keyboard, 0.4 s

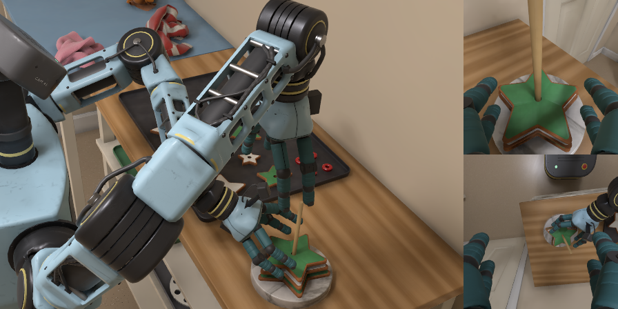R 85 543 671, 0 100 0, -37 0 93, 112, tips 19 -66 131, 19 66 131, -19 66 131, -19 -66 131. L 136 824 796, 83 53 -16, -19 0 -98, 98, tips 19 57 132, 19 -57 132, -19 -58 132, -19 57 132. Base. Camera 912, 2 61 79, 100 -4 0

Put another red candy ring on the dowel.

L> a28 r9 w57 q2 j4 x30 thumb 0 -14 -7 index 0 12 -6 middle 0 13 -5 ring 0 -13 -6
